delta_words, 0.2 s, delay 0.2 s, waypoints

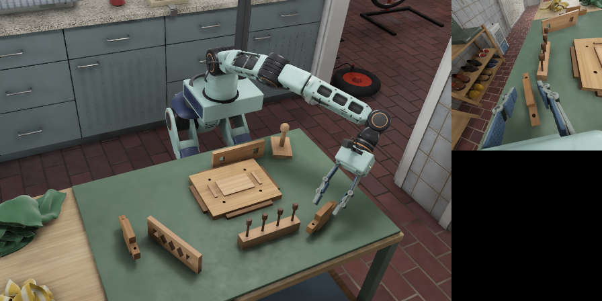R 356 921 914, -50 64 -58, -76 0 65, 53. Base. Camera 1017, 4 63 78, 100 -6 0

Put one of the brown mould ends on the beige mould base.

R left 5 down 19 near 4 tipaway 0 B500500500
